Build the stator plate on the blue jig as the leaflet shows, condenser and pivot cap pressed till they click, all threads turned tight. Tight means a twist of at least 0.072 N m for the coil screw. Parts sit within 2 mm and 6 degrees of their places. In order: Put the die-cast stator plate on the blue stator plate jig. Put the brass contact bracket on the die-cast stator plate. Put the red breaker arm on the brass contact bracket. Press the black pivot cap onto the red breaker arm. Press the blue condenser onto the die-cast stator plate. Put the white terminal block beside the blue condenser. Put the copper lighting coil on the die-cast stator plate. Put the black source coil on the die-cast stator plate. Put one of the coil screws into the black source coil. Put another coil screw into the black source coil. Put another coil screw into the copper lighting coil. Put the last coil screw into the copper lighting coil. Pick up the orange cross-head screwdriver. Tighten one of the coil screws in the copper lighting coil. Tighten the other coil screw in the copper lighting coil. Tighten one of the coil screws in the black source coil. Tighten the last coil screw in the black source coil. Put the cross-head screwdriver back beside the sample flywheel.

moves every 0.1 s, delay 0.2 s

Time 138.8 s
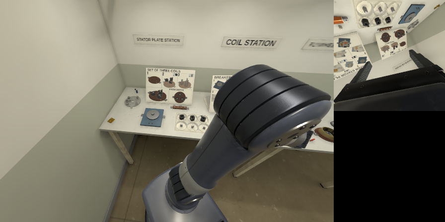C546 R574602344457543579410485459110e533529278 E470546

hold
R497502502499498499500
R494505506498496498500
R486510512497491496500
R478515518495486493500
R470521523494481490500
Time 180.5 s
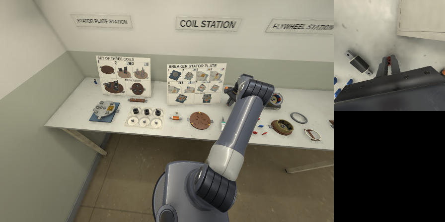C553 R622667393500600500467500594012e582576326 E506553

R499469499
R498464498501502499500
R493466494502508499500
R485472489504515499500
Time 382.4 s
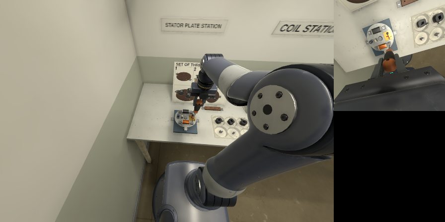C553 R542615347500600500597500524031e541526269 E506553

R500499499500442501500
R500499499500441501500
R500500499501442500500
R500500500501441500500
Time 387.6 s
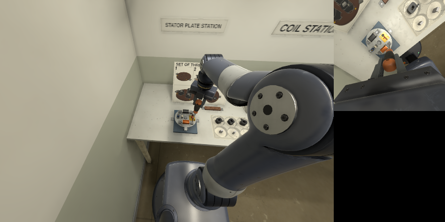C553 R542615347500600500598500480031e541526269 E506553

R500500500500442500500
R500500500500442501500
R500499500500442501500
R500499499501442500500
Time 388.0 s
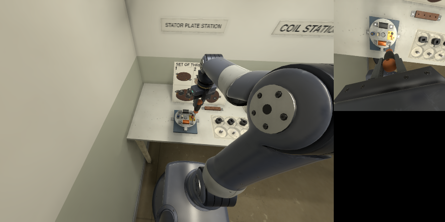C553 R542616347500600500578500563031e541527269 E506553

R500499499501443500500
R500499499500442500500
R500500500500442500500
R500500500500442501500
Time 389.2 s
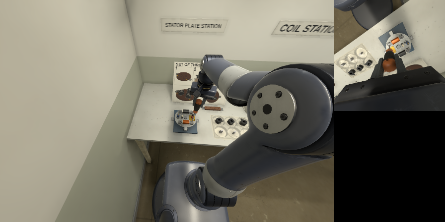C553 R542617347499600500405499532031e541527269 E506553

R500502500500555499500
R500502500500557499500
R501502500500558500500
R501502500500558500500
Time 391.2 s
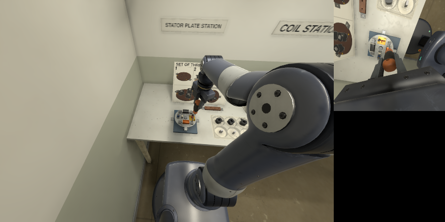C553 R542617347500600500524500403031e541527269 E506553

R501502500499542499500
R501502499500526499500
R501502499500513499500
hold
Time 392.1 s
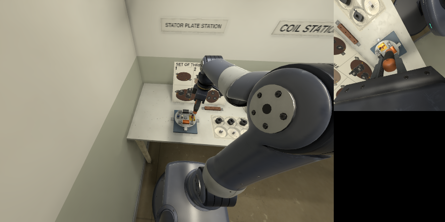C553 R542617347500600500461500408031e541527269 E506553

R501500499500444500500
R501500500500442500500
R501499500500443500500
R501499500500441501500
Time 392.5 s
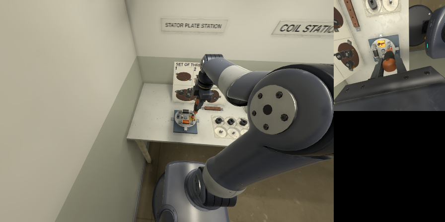C553 R542616347500600500527500404031e541527269 E506553

R500500500500440501500
R500500500500442500500
R500499500500442500500
R501499500500442501500
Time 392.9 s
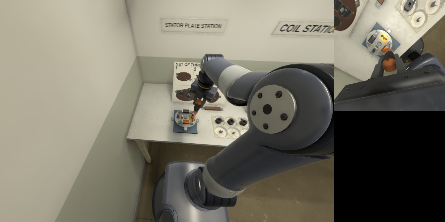C553 R542616347500600500595500470031e541527269 E506553

R501500500500442501500
R500500499501441500500
R500500499501441500500
R500499499500441500500
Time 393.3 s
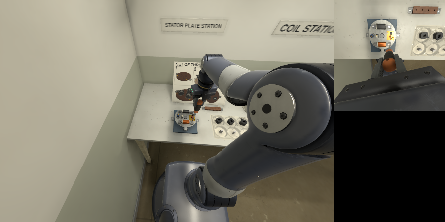C553 R542616347500600500590500543031e541527269 E506553

R500499500500441500500
R500499500500441500500
R500500499500441501500
R500500499500442501500
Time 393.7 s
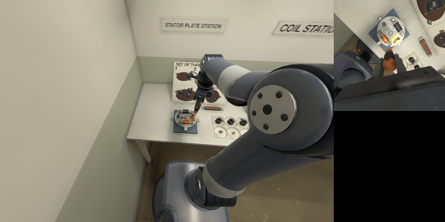C553 R542616347500600500512500599031e541527269 E506553

R501499499500442500500
R501499499501441500500
R500499499501441501500
R500500499500446501500
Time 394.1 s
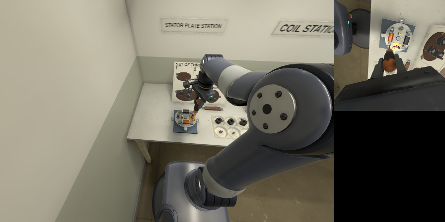C553 R542616347500600500440500580031e541526269 E506553

R501503500500466500500
R501506500500491500500
R500504500500523500500
R500503500500547500500
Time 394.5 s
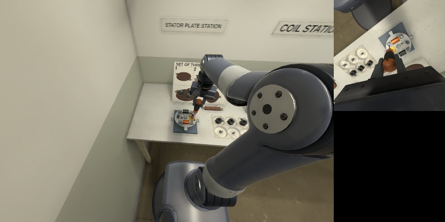C553 R542617347500600500405500531031e541527269 E506553

R501502500500557500500
R501502500500559500500
R501502500500560499500
R500502500500560499500
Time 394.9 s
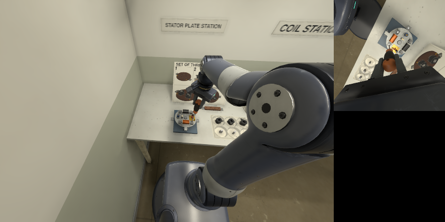C553 R542617347499600500444500583031e541527269 E506553

R501502500500560500500
R501502500500560500500
R501502500500560499500
R501502500500560499500
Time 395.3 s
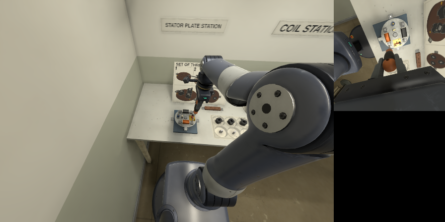C553 R542617347499600500528500596031e541527269 E506553

R502502500500560499500
R502502500500561499500
R502502500500562499500
R502502500500561499500
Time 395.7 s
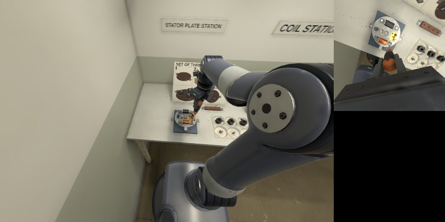C553 R542617347499600500591501541031e541527269 E506553

R502502500500554499500
R501502500500545498500
R501502500500533498500
R502502500500522499500
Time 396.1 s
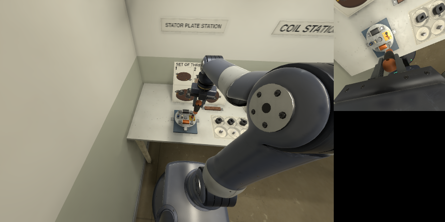C553 R542617347499600500593501463031e541527269 E506553

R502502500500513499500
hold
hold
hold
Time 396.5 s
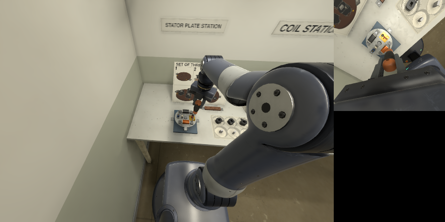C553 R542617347500600500581500442031e541527270 E506553

R502502500501496499500
R502502500501491499500
R502501500500493499500
R502499500
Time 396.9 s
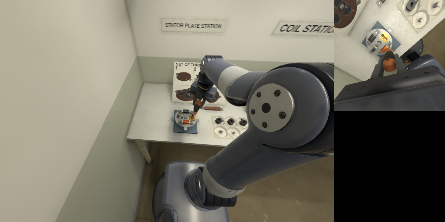C553 R542617347499600500585500447031e541527269 E506553

R502497500
R501495499
R501494499
R500494500500499500500
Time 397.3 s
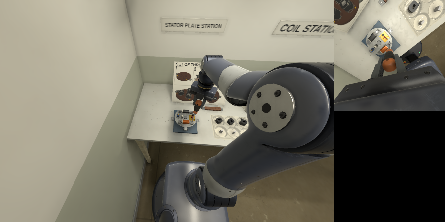C553 R542616347500600500586499449031e541527269 E506553

R500492501500495500500
R501490502500488500500
R501490505501476500500
R501493508501465501500
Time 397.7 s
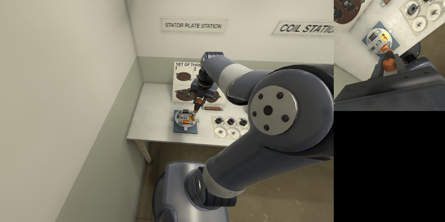C553 R542613347501600500590499457031e541526268 E506553

R501497511500454501500
R502499513500447500500
R502500513500444500500
R502501512500444500500
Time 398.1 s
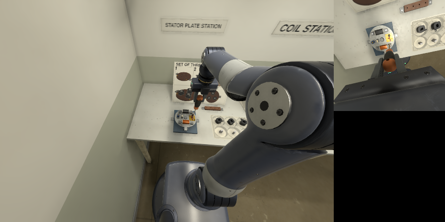C553 R542611352500600500598500519031e541527272 E506553

R502501512501444500500
R502500513501444500500
R502500513500443500500
R501501512500443500500
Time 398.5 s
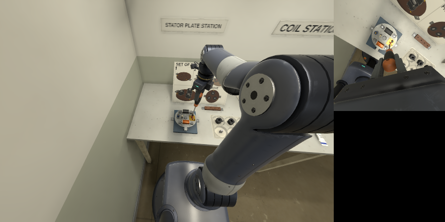C553 R543611358500600501551499586031e542528277 E506553

R501500512500444501500
R502500512500444501500
R502500513501443500500
R502500513501444500500
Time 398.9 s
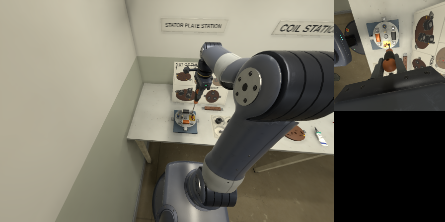C553 R544612363500600500469500595031e542530283 E506553

R501500511500449500500
R501500509500456501500
R501500506501469501500
R501500503501481500500
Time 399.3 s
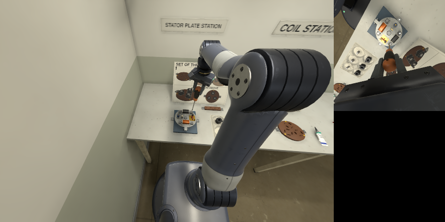C553 R544612368500600500412500547031e542531287 E506553

R501499501500491500500
hold
hold
hold
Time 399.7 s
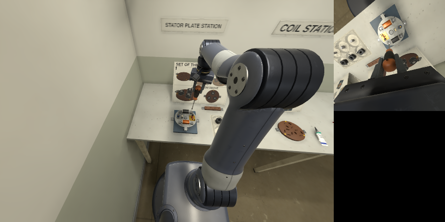C553 R544612370500600500405500531031e542532288 E506553

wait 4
R500500499
R500501499
R501502499
R501504499
R500505499
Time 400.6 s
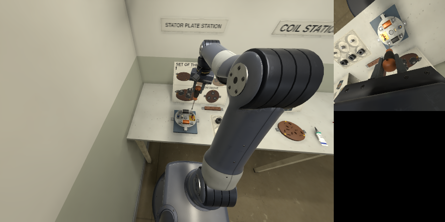C553 R544613369500600500405500531031e542532289 E506553

R500506498
R500506498
R500505498
R500504499
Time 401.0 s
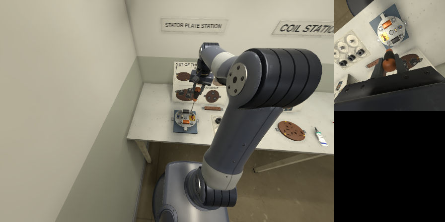C553 R544615369500600500405500531031e542532289 E506553

R500505499
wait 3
R500504500
R500502500
R500501499
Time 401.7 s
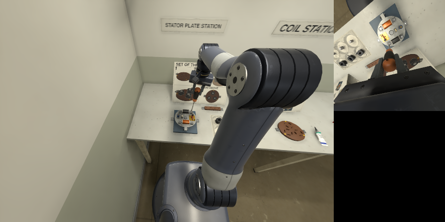C553 R544615369500600500405500531031e542532289 E506553

R500500499
R500499499
R500498499
hold
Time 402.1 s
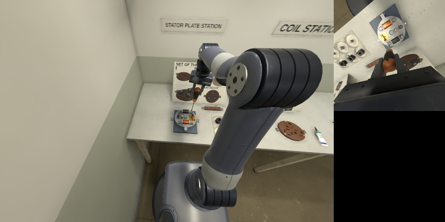C553 R544615369500600500405500531031e542532289 E506553

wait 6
R500500500
R500501500
R500502499
R500502499
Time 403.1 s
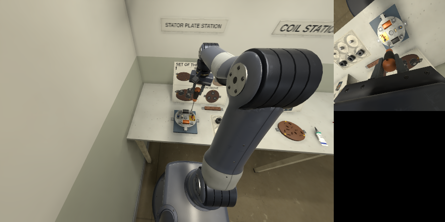C553 R544615369500600500405500531031e542532289 E506553

R500502499
R500502499
R501503499
hold
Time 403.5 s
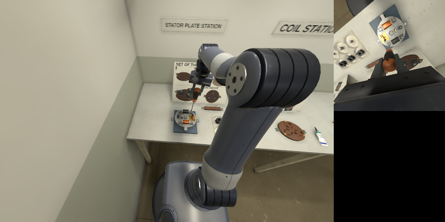C553 R543616369500600500405500531031e542532289 E506553

hold
R500503500
hold
R500503500500504500500
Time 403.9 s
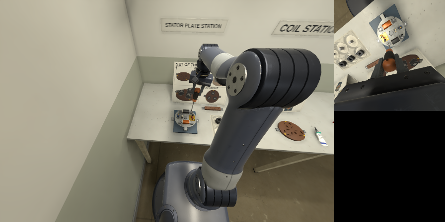C553 R543616369500600500405500531031e542532289 E506553

R501503500500524500500
R501503500500546500500
R501503499500556500500
R500503499500559499500
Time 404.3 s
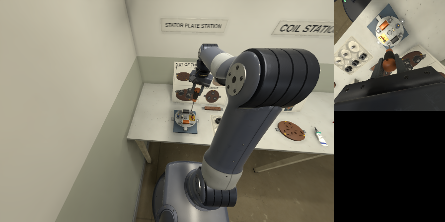C553 R544616369499600499421500561031e542532290 E506553

R500503500500559499500
R501503500500558499500
R501503500501559500500
R501503499501560500500
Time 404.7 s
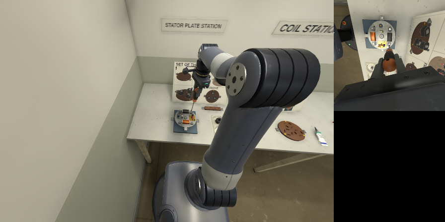C553 R543616369500600499496501600031e542532289 E506553

R501503500500559499500
R501503500500559499500
R501503500501558499500
R501502499501558499500
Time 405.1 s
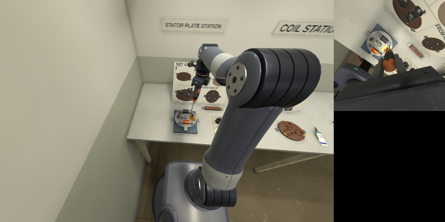C553 R544616369500600500575500566031e542532289 E506553

R501502500500560499500
R501502500500559499500
R501502499500560499500
R501502499501560499500
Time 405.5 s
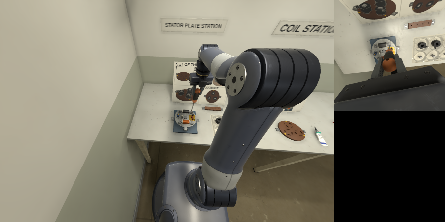C553 R544616369500600499599500486031e542532289 E506553

R501502499500558499500
R501502500500558499500
R501502499500559499500
R501502499500559499500
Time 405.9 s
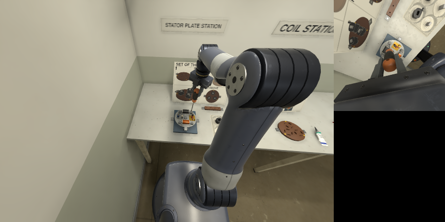C553 R543616369500600499552500415031e542532289 E506553

R501502499500558499500
R501501500500554499500
R501498499500535499500
R501496499500509500500
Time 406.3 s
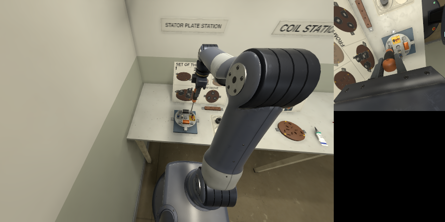C553 R543616369500600499470499405031e542532289 E506553

R501495499500478500500
R500497499501454500500
R500499499501444500500
R501499499500442500500
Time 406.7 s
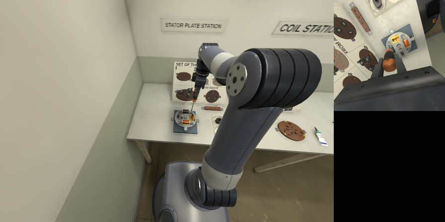C553 R544615369500600500493500400031e542532289 E506553

R501499500500442501500
R500499500500442501500
R501500499500442500500
R501500499500443500500
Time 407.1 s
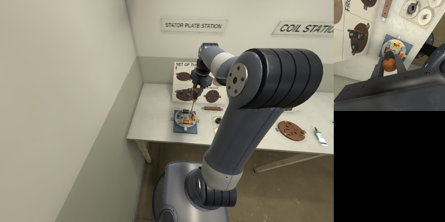C553 R544615369500600500573500431031e542532288 E506553

R501499499500441500500
R500499500500442501500
R500499500500442501500
R501499499500442500500
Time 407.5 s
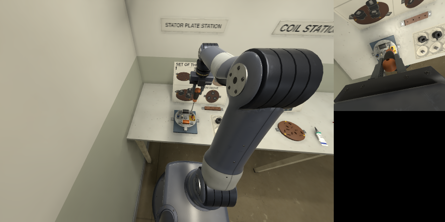C553 R544615369500600500599500512031e542532289 E506553

R501499499501442500500
R500500499501441501500
R500500499500442501500
R500499500500441500500
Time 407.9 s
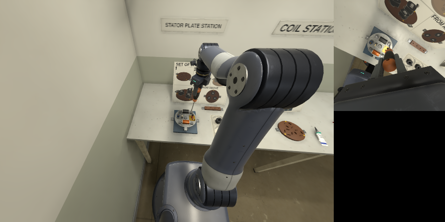C553 R544615369500600501555500583031e542531288 E506553

R501499500501442500500
R501499499501442500500
R500499499500442500500
R500499499500442500500
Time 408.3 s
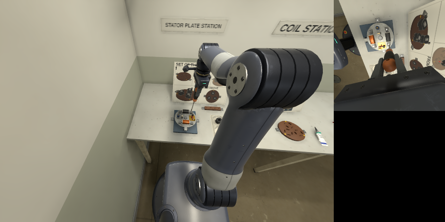C553 R544615369500600500471499596031e542532288 E506553

R500500499500442501500
R500500499500446501500
R501502499500466500500
R501505499501491500500
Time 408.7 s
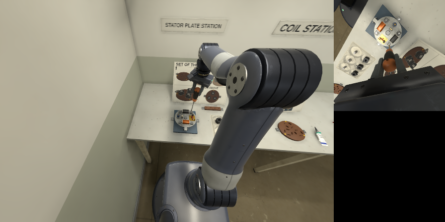C553 R543615369500600500409500542031e542532289 E506553

R500504500500522500500
R501502500500545500500
R501502500500556500500
R501502499500557499500
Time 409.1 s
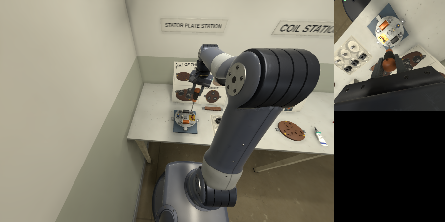C553 R544616369500600499421500561031e542532289 E506553

R500502500500558499500
R500502499500558499500
R501502500501558499500
R501502500501558500500
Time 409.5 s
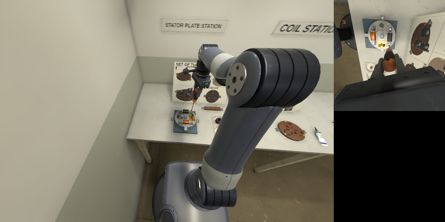C553 R544616369500600500493500600031e542532289 E506553

R501502500500558500500
R501502500500557499500
R501502499501558499500
R501502499501557499500
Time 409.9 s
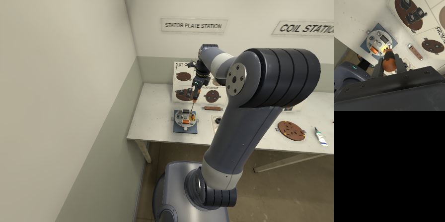C553 R544616369500600500571500570031e542532289 E506553

R501502500500558499500
R501502500500558499500
R501502499500557499500
R501502499501558499500
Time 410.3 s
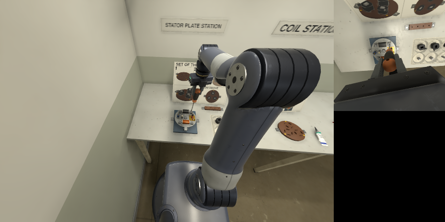C553 R544616369500600500598500483031e542532289 E506553

R501502499500558499500
R501502500500557499500
R501502500500557499500
R501502499500557499500
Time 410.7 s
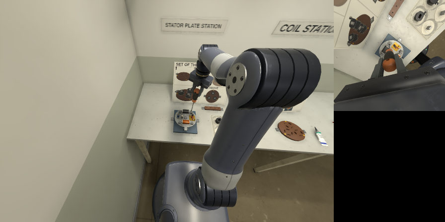C553 R544616369500600500560500420031e542532289 E506553

R501502499500558499500
R501502499500555499500
R500502500500541499500
R500502499500525499500
